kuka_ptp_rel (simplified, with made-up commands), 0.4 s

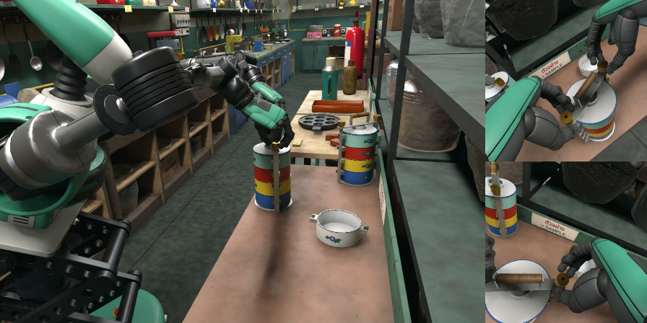R joints 141 24 -103 104 73 -78 116, 605 16 212, 14 27 -95, 89 -46 0, 21, tips 15 29 124, 25 65 124, 6 64 124, -10 43 56, -22 42 51. L joints -46 124 78 95 118 -57 4, 609 145 211, -19 -24 -95, -80 60 1, 20, tips 15 -31 124, 24 -63 125, 6 -68 125, -10 -41 57, -22 -41 52. Torso joints 67. Base. Camera 434 -803 507, 10 92 -38, 99 -13 -6

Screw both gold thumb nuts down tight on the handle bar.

R: PTP_REL {A1 -6.88, A2 9.89, A3 4.80, A4 -3.28, A5 13.47, A6 20.24, A7 -49.55}
R: GRIP(25.2)
R: SET_thumb({thumb_x -0.1, thumb_y -1.4, thumb_z -0.6})
R: SET_index({index_x -1.1, index_y 0.8, index_z 1.4})
R: SET_middle({middle_x 0.0, middle_y 0.7, middle_z 0.9})
R: SET_ring({ring_x 0.5, ring_y -1.8, ring_z 6.3})
R: SET_little({little_x -0.5, little_y -1.2, little_z 4.1})
L: PTP_REL {A1 13.23, A2 0.20, A3 -11.35, A4 15.79, A5 -31.62, A6 -1.11, A7 61.71}
L: GRIP(26.5)
L: SET_index({index_x 0.2, index_y -0.4, index_z 0.1})
L: SET_middle({middle_x 0.0, middle_y 3.0, middle_z 0.1})
L: SET_ring({ring_x 0.0, ring_y 0.1, ring_z 4.6})
L: SET_little({little_x -0.6, little_y 0.5, little_z 4.8})
